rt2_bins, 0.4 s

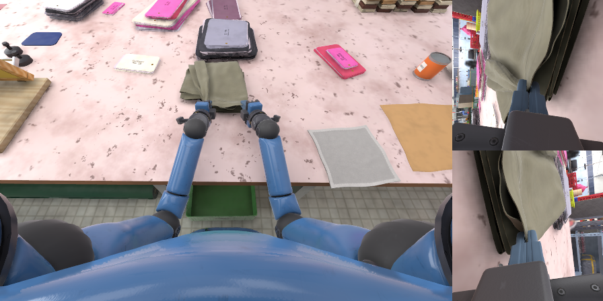R 666 -78 59, 89 28 -36, 38 1 93, 3. L 667 76 56, 90 -12 -42, -42 -2 -91, 5. Base. Head 0 60. Camera 97 0 650, 50 0 -87, 0 -100 0

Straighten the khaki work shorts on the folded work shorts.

0 128 128 127 128 128 128 184 128 128 128 128 128 128 254 128 128 128 128 128
